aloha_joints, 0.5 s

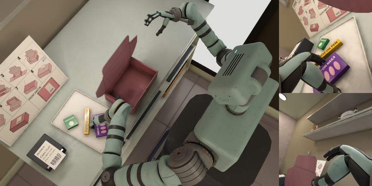R joints 18 24 17 101 128 -78 -1, 476 -219 1088, 11 92 -38, 68 21 70, 60, tips 13 3 105, 18 76 106, 4 76 105. L joints 42 42 -58 105 62 -125 152, 458 215 838, 0 0 -100, -68 -73 0, 72, tips 13 3 105, 18 -82 106, 3 -81 105. Torso joints 297. Base. Camera 101 462 2162, 21 -33 -92, -82 -57 2
[0.728, 0.733, -1.019, 1.839, 1.086, -2.184, 2.651, 0.89, 0.013, 0.003, 0.105, 0.018, -0.082, 0.106, 0.003, -0.081, 0.105, 0.322, 0.428, 0.293, 1.761, 2.240, -1.361, -0.014, 0.74, 0.013, 0.003, 0.105, 0.018, 0.076, 0.106, 0.004, 0.076, 0.105, 0.297, 0.000, 0.000, 0.000]

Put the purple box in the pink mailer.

[0.729, 0.733, -1.019, 1.839, 1.086, -2.184, 2.650, 0.70, 0.013, -0.004, 0.105, 0.018, -0.073, 0.105, 0.003, -0.071, 0.105, 0.322, 0.428, 0.293, 1.761, 2.240, -1.361, -0.014, 0.74, 0.013, 0.003, 0.105, 0.018, 0.076, 0.106, 0.004, 0.076, 0.105, 0.297, 0.000, 0.000, 0.000]
